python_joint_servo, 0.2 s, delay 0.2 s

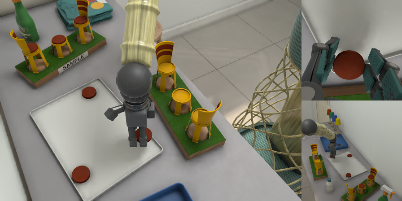R joints 114 14 42 92 119 52 80, 779 -14 74, -1 0 -100, -38 -92 0, 53. Torso joints 741. Base. Camera 942 434 797, -26 -58 -77, -91 41 0
arm.servo_j([1.990, 0.244, 0.737, 1.608, 2.074, 0.899, 1.397])
arm.gripper.move(0.053)
torso.move(0.741)
base.move(0.000, 0.000, 0.000)

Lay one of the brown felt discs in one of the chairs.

arm.servo_j([2.177, 0.232, 0.652, 1.826, 2.154, 0.807, 1.965])
arm.gripper.move(0.052)
